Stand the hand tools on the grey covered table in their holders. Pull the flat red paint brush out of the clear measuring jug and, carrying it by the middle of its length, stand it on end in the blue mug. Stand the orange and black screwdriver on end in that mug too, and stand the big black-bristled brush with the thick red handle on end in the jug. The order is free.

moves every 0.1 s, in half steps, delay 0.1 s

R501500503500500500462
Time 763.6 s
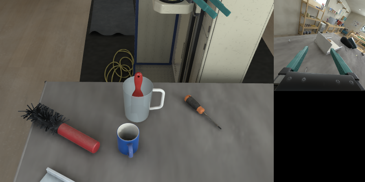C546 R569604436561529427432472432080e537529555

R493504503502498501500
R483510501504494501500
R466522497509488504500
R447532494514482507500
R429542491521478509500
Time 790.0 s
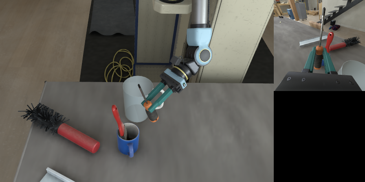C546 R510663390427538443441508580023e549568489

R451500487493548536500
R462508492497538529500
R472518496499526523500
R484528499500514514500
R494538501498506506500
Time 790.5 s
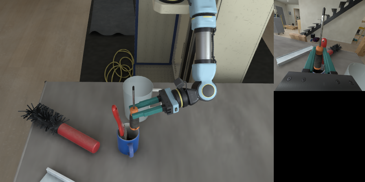C546 R500666387405513472472500596023e554595475

R499544502499502502500
R499548502
R501550503
R501550503
R501542503
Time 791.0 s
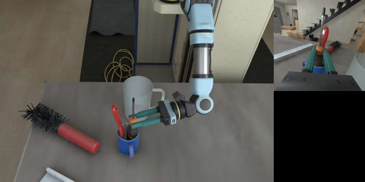C546 R500678386404511474473499596023e554608471

R498534503
R496524502
R496518502
R498516503
R501516503
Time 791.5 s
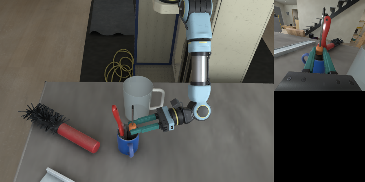C546 R499686386404512473473499596023e554615470

R502514504
R502514504
R502512504
R501506503
R501502503
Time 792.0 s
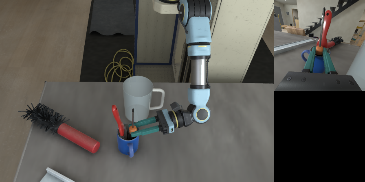C546 R500689386404512473473499596023e554619469

hold
hold
R501500503500500500512
hold
hold
hold
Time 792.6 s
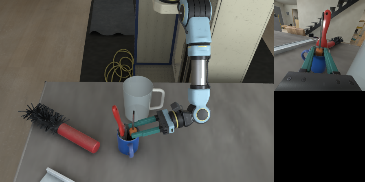C546 R500689386404511473473499596035e554619469

hold
hold
hold
hold
hold
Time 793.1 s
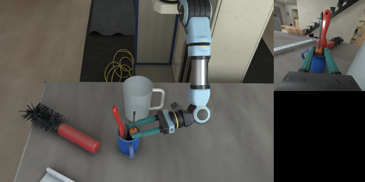C546 R500689386404511473473499596035e554619469

R508498506
R519492508
R536486512
R548478515498500499500e507486504
R549462516496500495500
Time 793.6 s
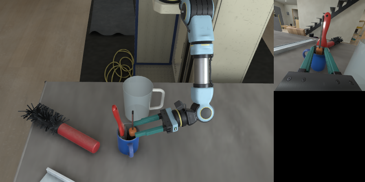C546 R504688387404512473473499596035e556617470

R538446515495502489500e491452506
R521432512492500483500e472432510
R497420508488500478527
R477416506486502474500
R462418506487502470500
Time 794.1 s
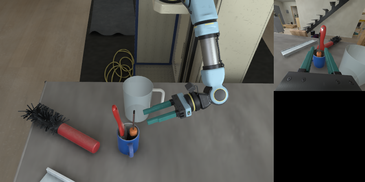C546 R512672390406522472473509596038e552597474

R447422508486504467500
R437432509486504467500
R425444508487506465500
R419456511487506465500
R410470513487508465500
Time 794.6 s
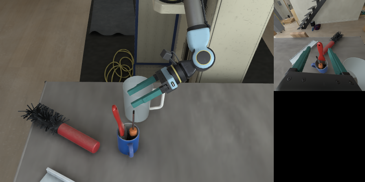C546 R497653392416545471483528594062e535573486

R407484513490510465500
R403496513492510466500
R406510512492510466500
R407524513493512467500
R412536514495514468500
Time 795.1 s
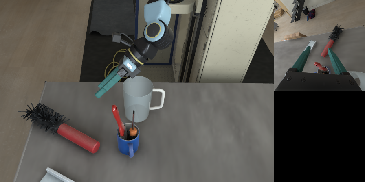C546 R471650394432568473503539592062e514567495

R417552513496514466500
R424562514498514467500
R432574512499516468500
R445582511500516471500
R457592510502516472500
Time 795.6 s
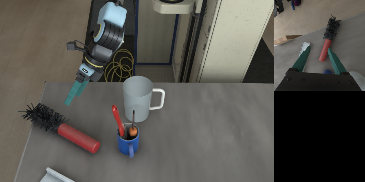C546 R449664397452585479528537589062e494580496

R468594508502514475500
R478588507503512478500
R490574508502510482500
R496556507502508489500
R499536504502506494500
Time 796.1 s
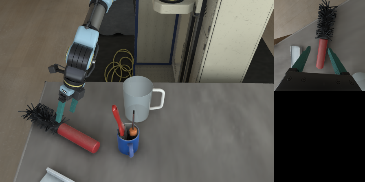C546 R441688399471595487546526585062e484602492

R502516504
hold
hold
hold
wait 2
R505498503
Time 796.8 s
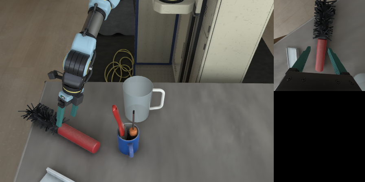C546 R441693399473596489549524584062e484607491

hold
hold
hold
R502508504
R503516502
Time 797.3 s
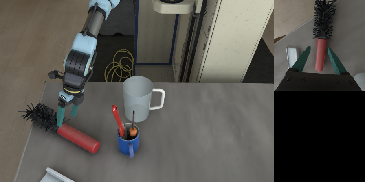C546 R441693399473596488549524584062e484607491

R503526499
R504534498
R503542499498500499500
R500544500
R498542499
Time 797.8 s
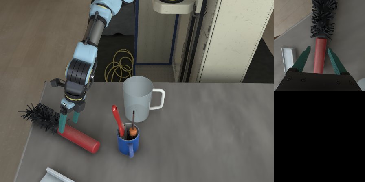C546 R442702398473596488549524584062e484612489

R500540500
R499534504
R499528504
R501520503
R501512503
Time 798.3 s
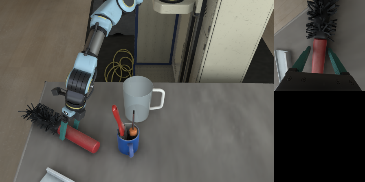C546 R441711397474596488549524584062e485621488

hold
hold
R502500504500500500460
R502500504500500500460
R504500505500500500460
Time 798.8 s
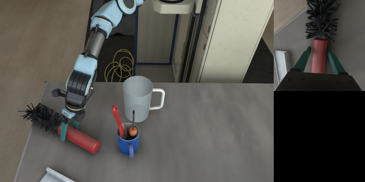C546 R441712397473596488549524584053e485623487

R502498504500500500460
R502498504500500500490
R502498504499500502490
R501498506499500502490
hold
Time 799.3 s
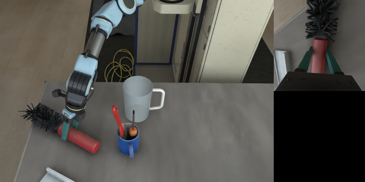C546 R441713397473596488549524584044e486623487

hold
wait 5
R503498507
hold
hold
hold
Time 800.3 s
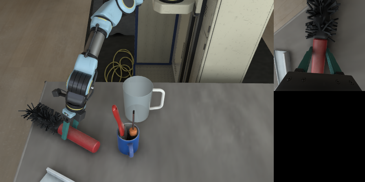C546 R441712397473596488549524584044e485622488

R502490504
R502480504
R502464504
R502448504
R501430506
R501414506499500502500
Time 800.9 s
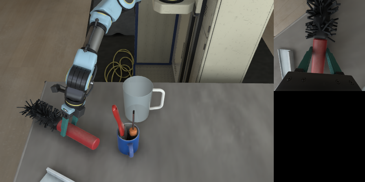C546 R441705397473596488549524584044e485617489

R506404506496500502500
R508398506492502504500
R511396505489504505500e514424519
R514396507487504506500
R518398509484504506500
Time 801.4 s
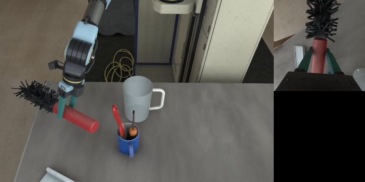C546 R442679397471594483550531581044e484596495

R521396512481504504500
R526398512479504503500
R532400514477504502500
R538404515476504501500
R543406519473504497500
